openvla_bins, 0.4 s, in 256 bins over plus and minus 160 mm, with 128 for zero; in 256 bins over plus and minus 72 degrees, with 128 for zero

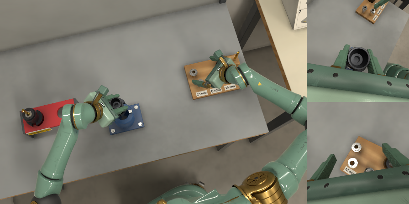R 196 -122 1378, -50 -17 85, 60 -78 20, 110. L -114 3 1218, 55 -20 81, 59 78 -21, 40. Camera 2240, -1 -26 -97

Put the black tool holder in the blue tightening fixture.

128 128 128 128 128 128 255 133 142 182 128 128 128 1
